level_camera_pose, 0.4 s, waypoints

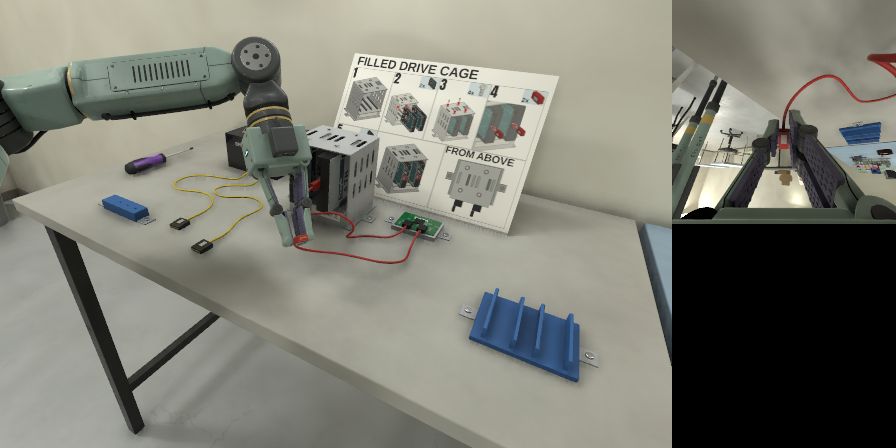R -45 278 441, 27 75 -60, 90 4 44, 12. Base. Camera 368, 2 51 86, 100 -4 0
R489570360527575440590504544012 B500500500

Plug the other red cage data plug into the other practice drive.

R478566369553549430562534571008
